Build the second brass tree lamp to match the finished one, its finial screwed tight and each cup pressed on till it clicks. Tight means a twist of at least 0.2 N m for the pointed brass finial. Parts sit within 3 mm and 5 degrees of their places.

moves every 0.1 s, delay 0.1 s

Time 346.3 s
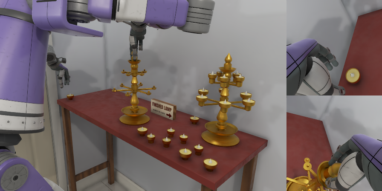C516 R490532509500600500493500600023t515526624i524565625m506565625r490540566e535491424 L385581582501600504487504401046t515484625i524422625m506423625r490460566e327514507

Ri500495500m500495500
Rt501507499i499497499m500497499
Rt502521494i498491496m499492495r500500498
Rt504534487i497486494m499486492r500500497
Rt504536485i497483493m499484492
Ri497482493m499483492r500500497
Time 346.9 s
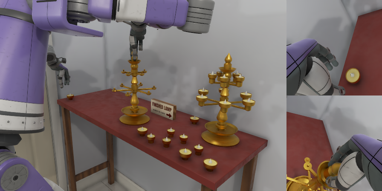C516 R490532509500600500493500600018t515529624i524562625m506562625r490540564e535491424 L385581582501600504487504401046t515484625i524422625m506423625r490460566e327514507

R500500500500505500500r500500497
R500500500500513500500
R501500500500519500500r500500497
R501500500500522500500
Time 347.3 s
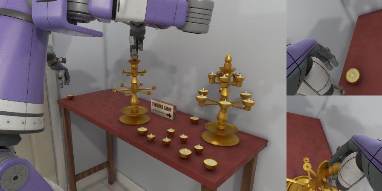C516 R489532509500600500501500600017t513529624i524561625m506562625r490540561e535492425 L385581582501600504487504401046t515484625i524422625m506423625r490460566e327514507

R501500500500523500500t506531487i497486494m500484492r500501497e496498514
R502500500500521499500t507533486i497485494m500483492
R502500500500521499500t507534485m499482491r500501498
R502500500500522500500r500501498
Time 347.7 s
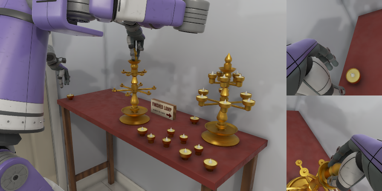C516 R489532510500600501533500595017t512529624i524560625m507563625r490541558e533492430 L385581583501600504487504401046t515484625i524422625m506423625r490460566e327514507

R502500499500522500500t508534485
R502500499499522500500
R502500499499517499500
R502499500500509499500
